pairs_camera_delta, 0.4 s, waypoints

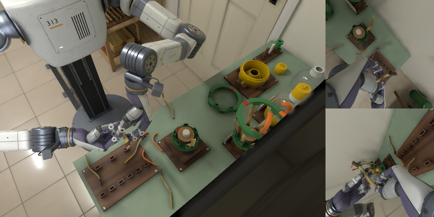R -138 55 689, 79 -61 -3, 57 73 37, 0, tips 15 41 123, 24 53 126, 6 53 125, -10 43 56, -22 41 51. L -108 76 638, -61 78 12, -60 -36 -72, 17, tips 15 -31 125, 24 -63 125, 7 -63 125, -10 -40 66, -22 -39 59. Base. Camera 812, 0 -53 -85

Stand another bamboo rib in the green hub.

R: position x=-3 y=+2 z=+0 thumb thumb_x=+10 thumb_y=+50 thumb_z=-39 index index_x=-8 index_y=-31 index_z=-19 middle middle_x=-3 middle_y=-26 middle_z=-19 ring ring_x=+0 ring_y=+0 ring_z=+0 little little_x=+1 little_y=+0 little_z=+1 | L: position x=+15 y=-18 z=-2 rotation rx=-0.1 ry=+0.0 rz=+0.2 thumb thumb_x=+0 thumb_y=+0 thumb_z=+0 index index_x=+0 index_y=+0 index_z=+0 middle middle_x=+0 middle_y=+0 middle_z=+0 ring ring_x=+0 ring_y=+0 ring_z=+1 little little_x=+0 little_y=+0 little_z=+0 | base forward=+0 left=+0 turn_left=+0.0
